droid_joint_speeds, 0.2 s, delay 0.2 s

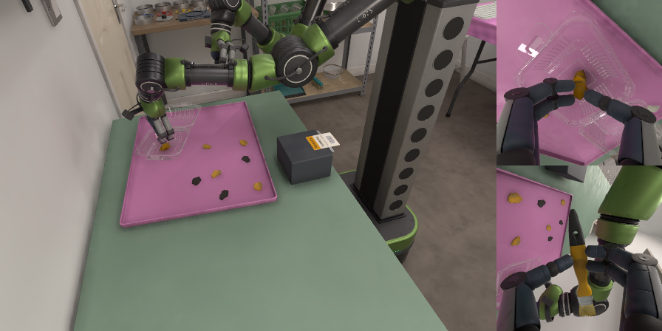R joints -16 20 116 20 -109 -67, 551 73 1047, 14 91 -39, -31 42 85, 15, tips 0 -16 129, 12 16 130, -12 16 130. L joints -7 49 50 34 -78 119, 758 75 886, 0 0 -100, 40 -92 0, 11, tips 0 15 129, 12 -14 131, -12 -13 131. Torso joints 574. Base. Camera 663 900 1411, -14 -75 -64, -97 25 -7

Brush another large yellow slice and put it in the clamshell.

[0.00, 0.00, 0.00, 0.00, 0.00, 0.00, 1.00, 0.000, 0.000, 0.000, 0.000, 0.000, 0.000, 0.000, 0.000, 0.000, 0.00, 0.01, -0.10, 0.02, 0.08, -0.06, 1.00, 0.000, 0.000, 0.000, 0.000, 0.000, 0.000, 0.000, 0.000, 0.000, 0.000, 0.000, 0.000, 0.00]
